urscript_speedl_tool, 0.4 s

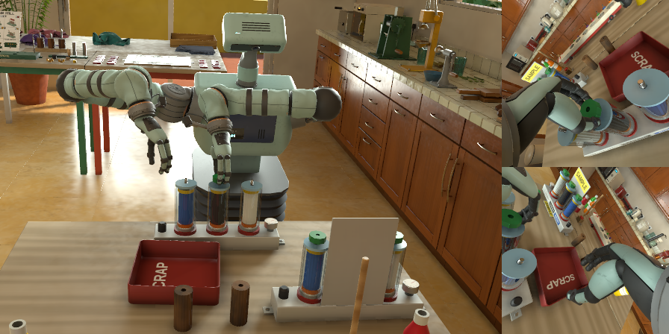R -192 468 1166, 1 100 0, 61 0 -79, 48, tips 13 9 104, 20 70 105, 5 69 106. L -46 524 1241, 0 100 0, -36 0 93, 27, tips 13 -19 104, 20 -58 105, 5 -58 105. Base. Camera 1518, 2 37 93, 100 -7 0

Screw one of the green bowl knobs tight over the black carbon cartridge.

speedl(in_tool([0.000, 0.000, 0.000, 0.00, 0.00, 0.00]), a=5) # right
rq_move(102) # right
set_thumb([0.000, 0.000, 0.000]) # right
set_index([0.000, 0.000, 0.000]) # right
set_middle([0.000, 0.000, 0.000]) # right
speedl(in_tool([0.001, 0.000, 0.001, 0.00, 0.00, 0.50]), a=5) # left
rq_move(218) # left
set_thumb([0.002, -0.010, -0.007]) # left
set_index([-0.001, 0.004, -0.003]) # left
set_middle([-0.001, 0.005, -0.003]) # left
set_base([0.000, 0.000, 0.000])
